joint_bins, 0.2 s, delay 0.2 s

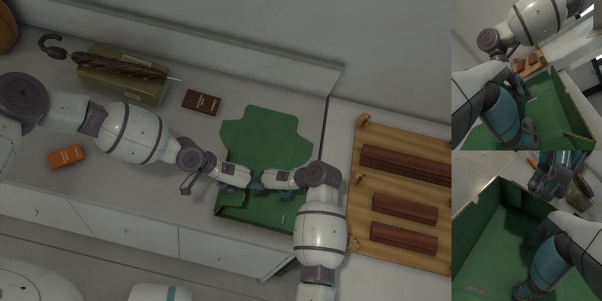R joints 12 42 4 90 78 -86 -75, 520 -464 22, 1 0 -100, 30 95 1, 58, tips 21 5 153, 21 111 155, 8 54 93. L joints 93 1 -122 88 -46 2 130, 487 -366 102, -2 -33 -94, 3 94 -34, 28, tips 24 -25 133, 25 -92 135, 9 -54 93. Torso joints 560. Base. Camera 31 -229 1342, 43 -5 -90, 7 -99 9

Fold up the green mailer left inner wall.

127 134 135 142 134 122 143 138 128 130 128 128 128 128 128 128 128 129 142 129 139 128 130 122 62 128 128 128 128 128 128 128 128 128 129 128 128 128
